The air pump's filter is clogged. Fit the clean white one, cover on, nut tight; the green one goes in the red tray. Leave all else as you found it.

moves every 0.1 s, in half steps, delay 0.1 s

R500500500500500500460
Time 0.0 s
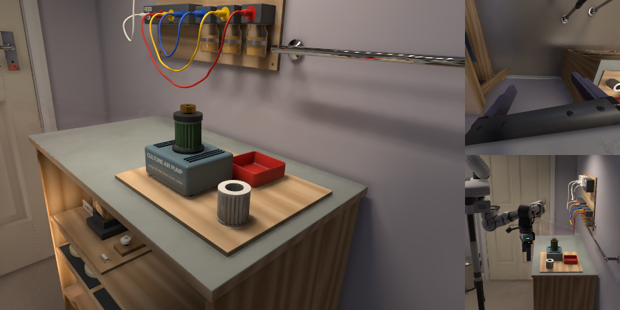C520 R550504268500600500414500552110e498461340

R494502509500500500460
R489504523500502500460
R475508548500504500460
R461512574500508500466
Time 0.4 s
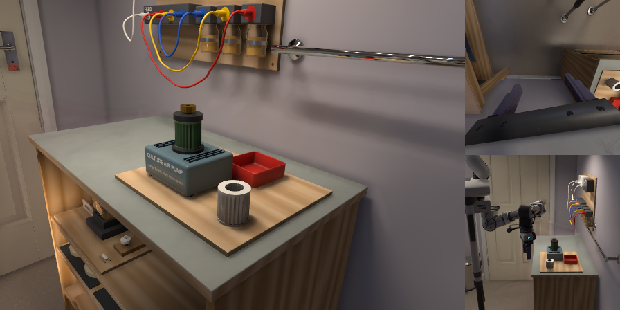C520 R548505272500600500415500553072e496462345

R450514594500510500500
R446516604500510500500
R445516608501510501500
R445516608501510501500
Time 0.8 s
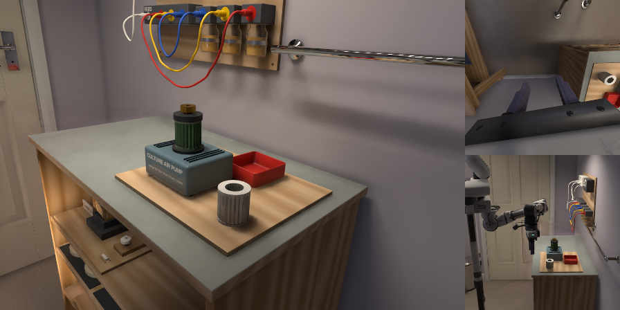C520 R537508292501600500419501559052e483464364

R443516607501510501500
R443518607499510501500
R443518607499510501500
R445518608500510500500
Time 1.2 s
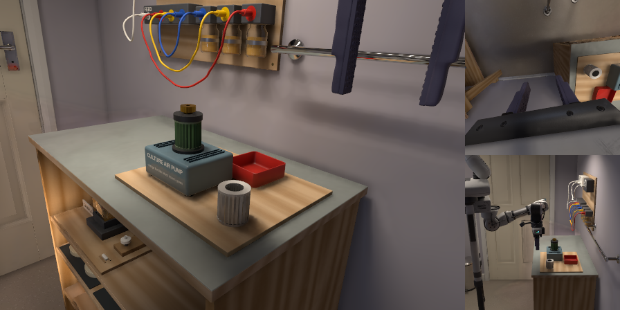C520 R526511314500600499423501564052e465469380

R446516607501512501500e390496552
R446516607501512501500e387494544
R443516607501510501500
R443518607501510501500
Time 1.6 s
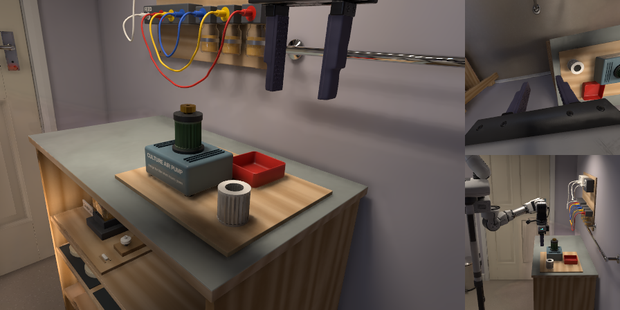C520 R515515335500600500429500570052e443471389

R445518608501510501500e391510522
R445516605500510500500e388494511
R443516607500510500500
R443518607500510500500
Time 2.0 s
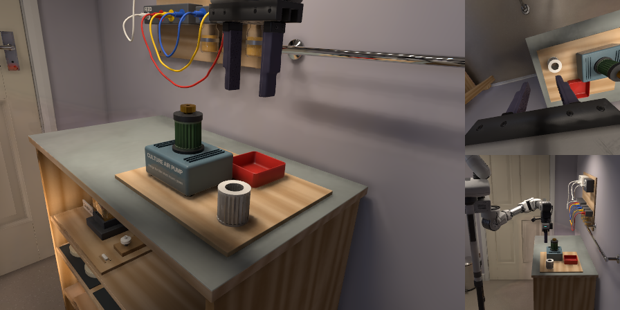C520 R503518357500600500434501575052e421473392

R446518607501510501500
R446516607501510501500
R445516605501510501500e419502488
R443518607500510500500e422488482
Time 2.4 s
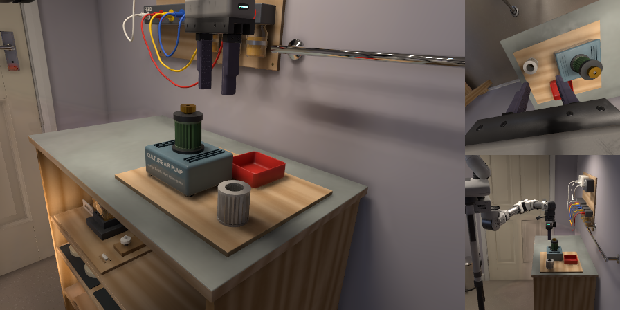C520 R492522378500600500439500580052e403478392

R445516605500510500500
R447516602501510501500
R457514584503508500500
R470510557
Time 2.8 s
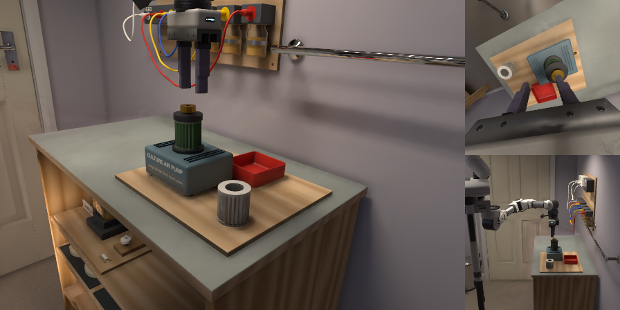C520 R481525398500600500445500583052e392479389

R483504531500502500500
R493502513500502500500
hold
hold
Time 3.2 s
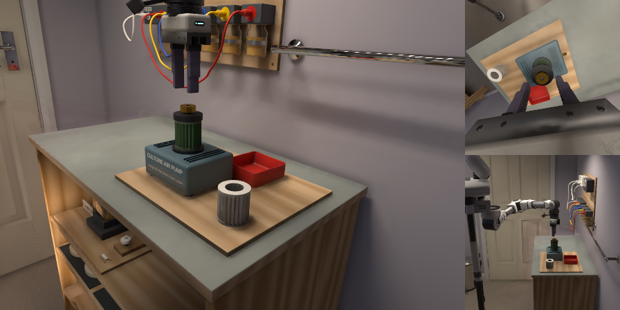C520 R479525402500600500446500584052e390480388

hold
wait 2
R501508499500504500500
R503520500500508500500
R506536500500512500500
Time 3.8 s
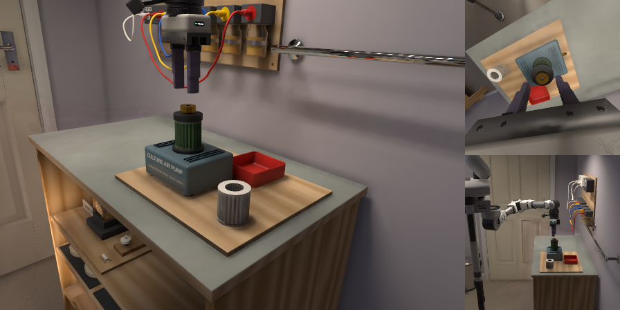C520 R479526402500600500447500585052e390481388

R507544501500516500500
R506542500500514500500
R503530500500510500500
R500514500500506500500
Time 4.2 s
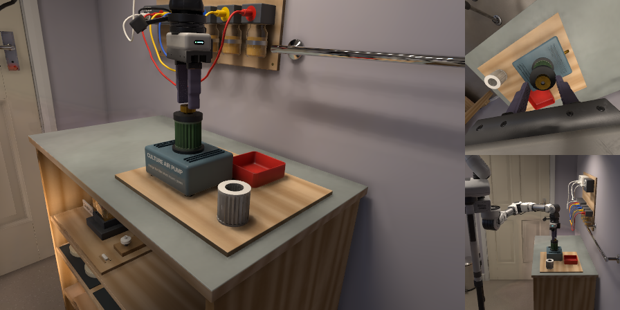C520 R480534402500600500455500589052e391485389

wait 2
R500500500500500500460
R500500500500500500460
R500500500500500500460
hold
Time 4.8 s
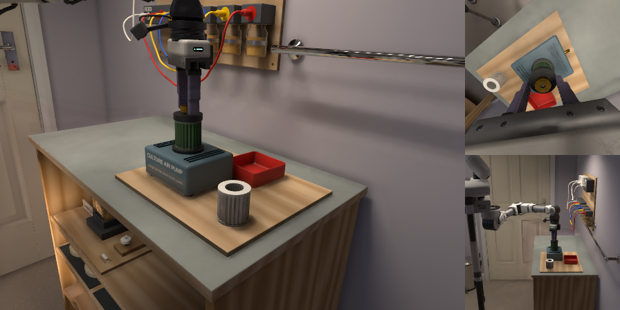C520 R480535402500600500457500590052e391485389

R500500500500500500460
R500500500500500500465
hold
hold
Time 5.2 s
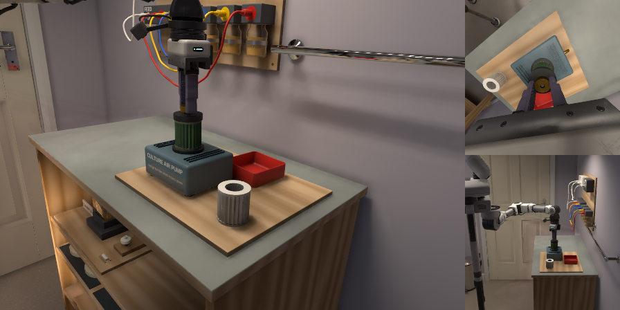C520 R480535403500600500457500590027e391485389

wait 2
R501500499500466500500
R501500499500432500500
R501500499500402500500
R501500499500388500500
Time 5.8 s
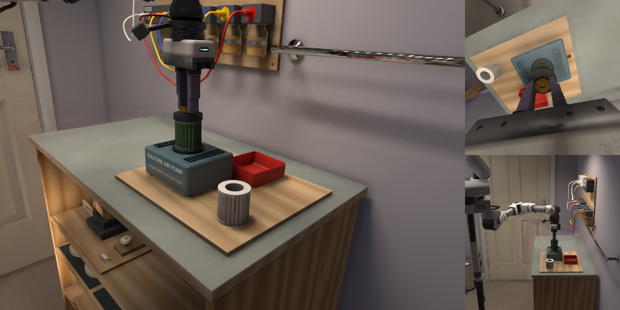C520 R480535403500600500427500569027e391484389

R501500499500380500500
R501500499500378500500
R501500499500378500500
R501500499500380500500
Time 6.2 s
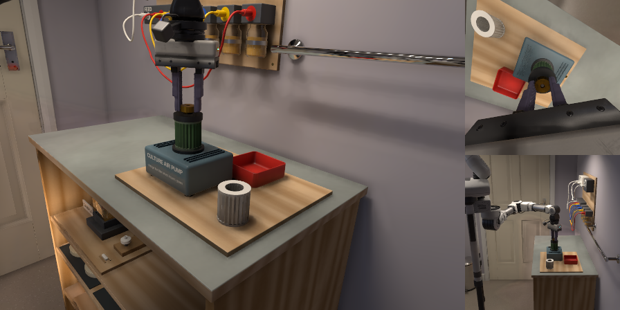C520 R480535403500600500400500492027e391480389

R501500499500380500500
R501500499500380500500
R501500499500380500500
R501500499500380500500e501490499
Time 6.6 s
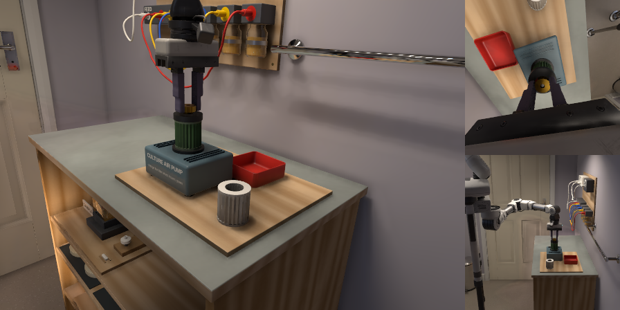C520 R480535403500600500438500422027e391477388

R501500499500380500500
R501500499501380499500
R501500499501380499500
R501500499500380500500
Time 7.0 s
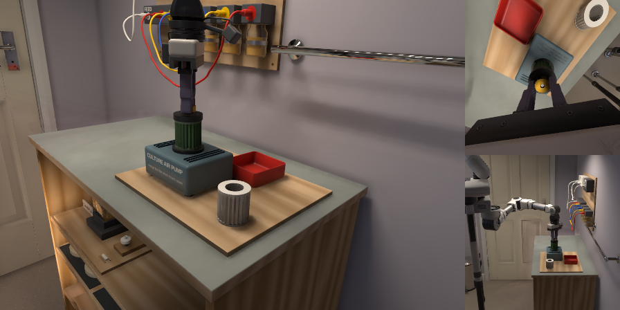C520 R480535403500600500515500401027e391474387

R501500499500380500500
R501500499500380500500
R501500499500380500500
R501500499500380500500
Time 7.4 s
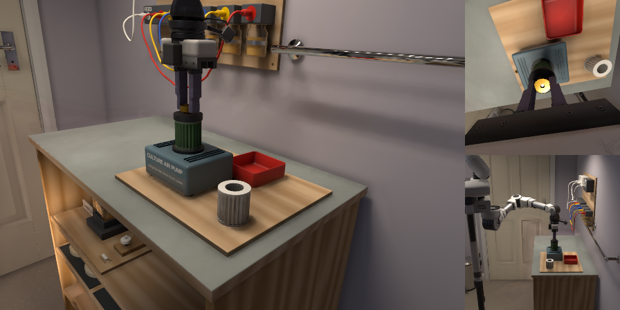C520 R480535403500600500583500445027e392469386

R501500499500380500500
R501500499500380500500
R501500499500380500500
R501500499500380500500e500500500
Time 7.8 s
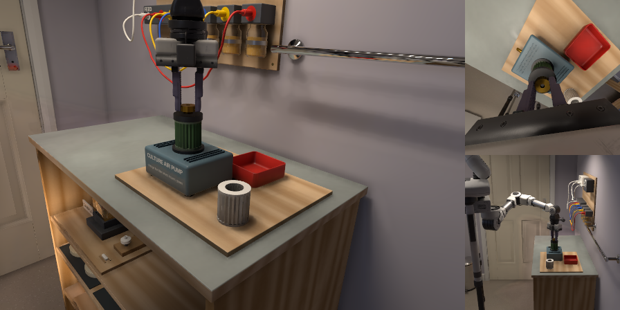C520 R480535403500600500597500524027e393462385

R501500499500380500500e500508503
R501500499500382500500
R501500499500394500500
R501500499500414500517
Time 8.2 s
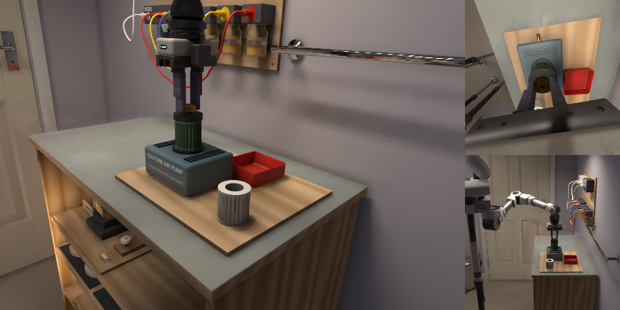C520 R480535403500600500550500587027e393461384

R501500499500448500500
hold
R500500500500496500500
hold
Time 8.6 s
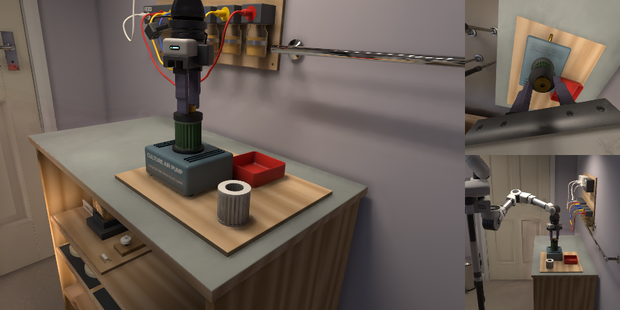C520 R481535402500600500529500596044e394459384

hold
R500500500500506500500
R500500500500534500500
R500500500500570500500
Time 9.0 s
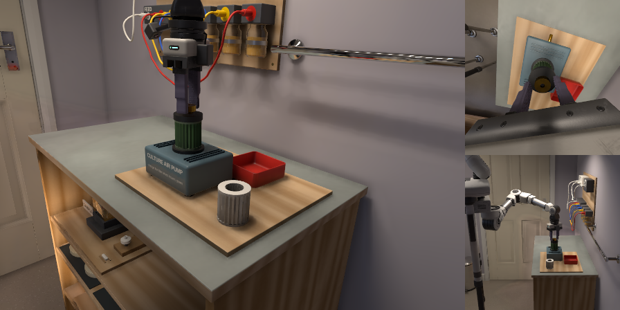C520 R481535402500600500537500593044e393460384

R500500500500600500500
R500500500500618500500e493536510
R500500500500626500500
R500500500500628500500
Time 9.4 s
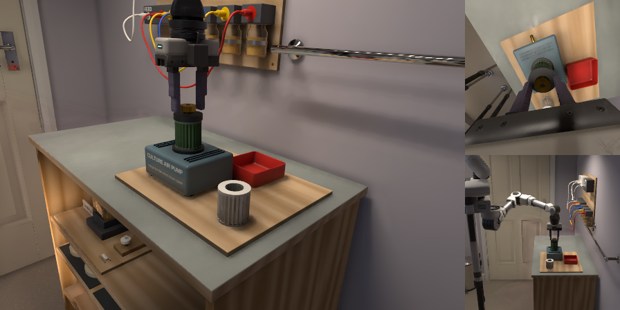C520 R480535402500600500591500542044e392466386

R500500500500628500500
R500500500500628500500
R500500500500628500500
R500502500500628500500
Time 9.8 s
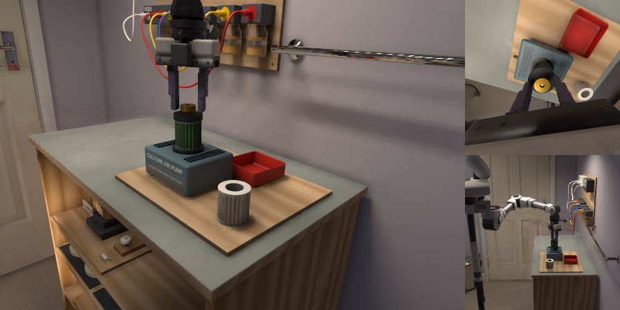C520 R480535402500600500590500456044e391471387

R500500500500628500500
R500500500500628500500
R500500500500628500500
R500500500500626500500
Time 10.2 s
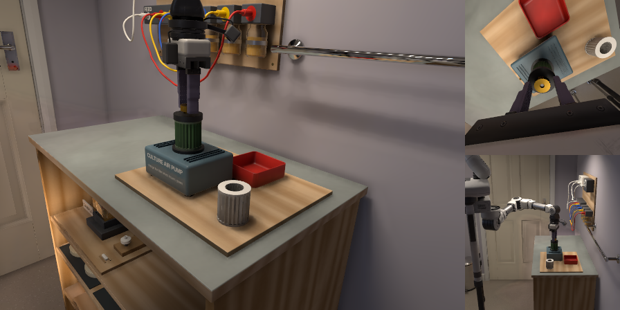C520 R480535402500600500522500403044e391476388

R501500499500626500500e499526504
R500500500500628500500
R500502500500628500500
R500500500500628500500
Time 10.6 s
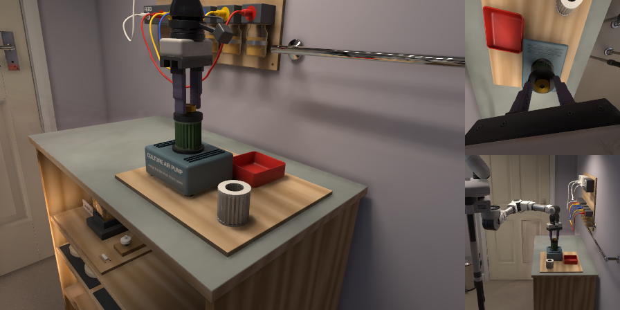C520 R480535402500600500439500421044e391480388

R500500500500628500500
R500500500500628500500
R500500500500628500500
R500500500501628501500
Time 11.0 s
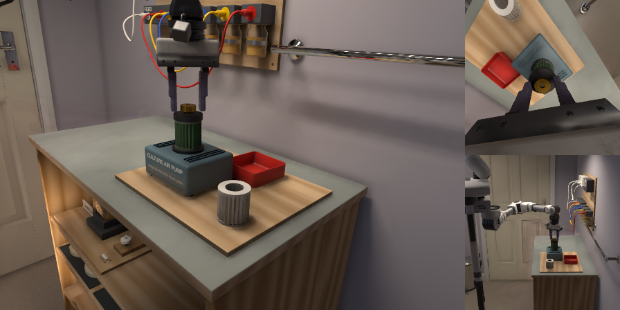C520 R480535402501600500400501497044e391483389

R500500500501628501500
R500500500500626500500e506518503
R500500500500612500500
R500500500500594500460
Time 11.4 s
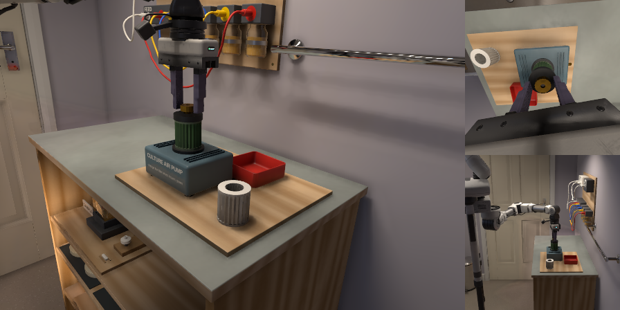C520 R480535402501600500432500573044e391486389

R500500500501556501460
R500500500500524500460
R500500500500504500500
hold
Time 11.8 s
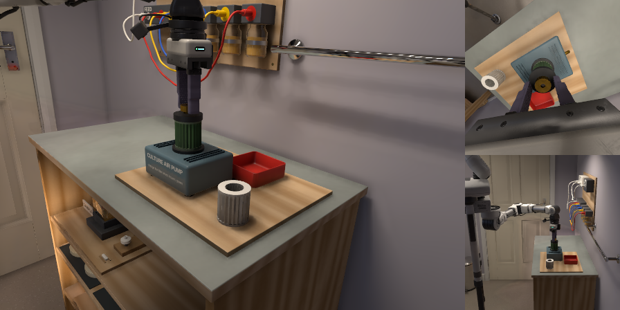C520 R480535402500600500453500588032e391486389

R500500500500498500468
hold
hold
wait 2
R501500499500466500500
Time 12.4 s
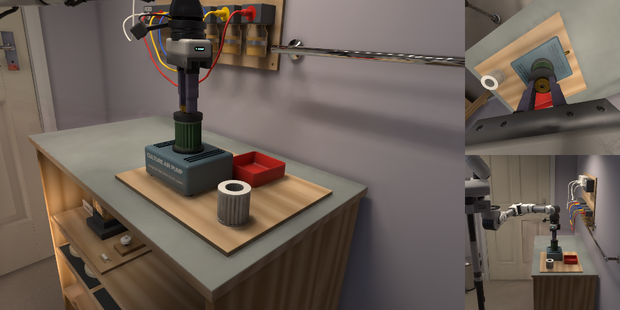C520 R480535403500600500452500588027e391486389

R501500499500430500500
R501500499500398500500
R501500499500382500500
R501500499500372500500
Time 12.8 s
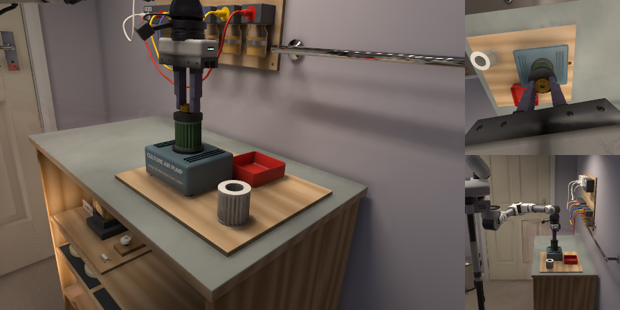C520 R480535403500600500410500544027e391484389

R501500499500370500500
R501500499500372500500e499490499
R501500499499372499500
R501500499499370499500
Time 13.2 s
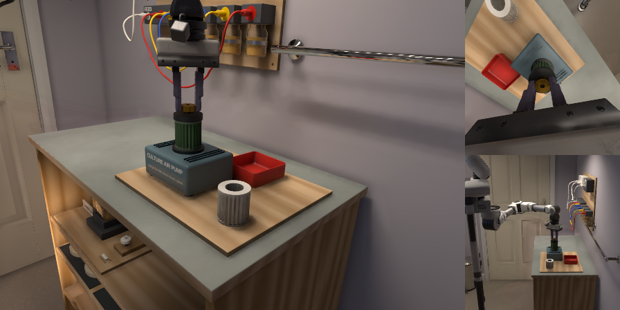C520 R480535403500600500409500459027e391482389

R501500499500370500500
R501500499500372500500
R501500499500372500500
R501500499501372499500e497486497
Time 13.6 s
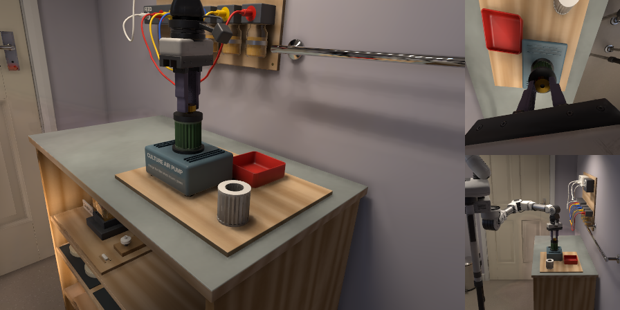C520 R480535403500600500475500403027e391478388

R501500499501372499500
R501500499500372500500
R501500499501372499500
R501500499501372499500
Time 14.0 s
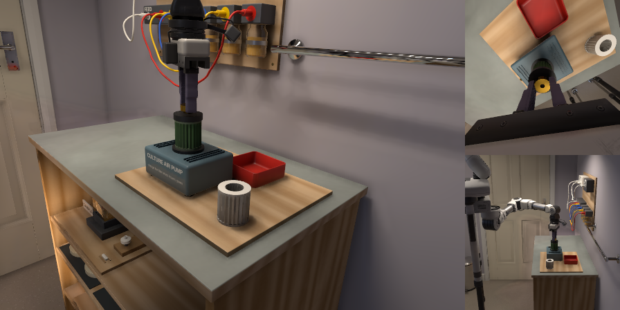C520 R480535403500600500559500420027e391474388

R501500499500372500500
R501500499500372500500
R501500499500372500500
R501500499500372500500
